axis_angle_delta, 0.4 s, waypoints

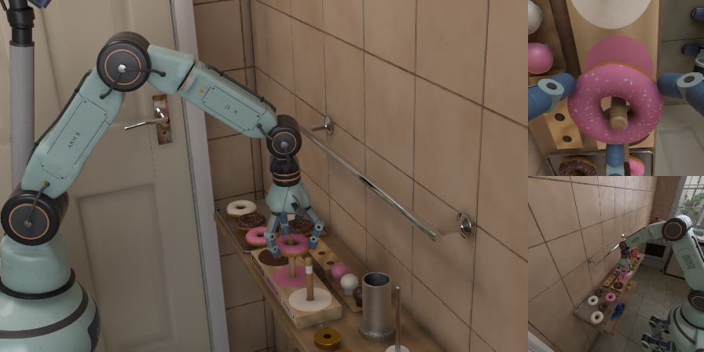R 491 -57 119, 2 2 -100, -90 44 -1, 76, tips 0 -46 146, 40 23 146, -41 23 147. Base. Camera 233 -1442 903, 14 90 -40, 98 -18 -7

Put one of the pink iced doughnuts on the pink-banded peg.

position: 0.0 0.1 -6.0; rotation: 0.53 -0.84 -0.13 0.1; gripper: 6.1; thumb: 0.0 0.2 0.0; index: -0.3 -0.3 0.0; middle: 0.5 -0.2 0.0
base: 0.0 0.0 0.0
